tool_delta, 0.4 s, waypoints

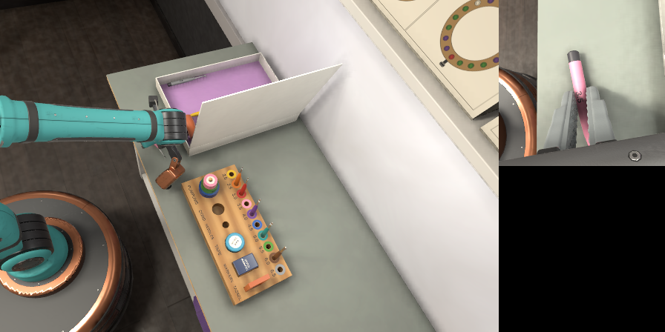R -131 945 585, -30 86 40, 80 0 60, 12. Camera 1743, 16 87 47, 98 -18 0

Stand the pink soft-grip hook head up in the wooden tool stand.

R502496441490492480497
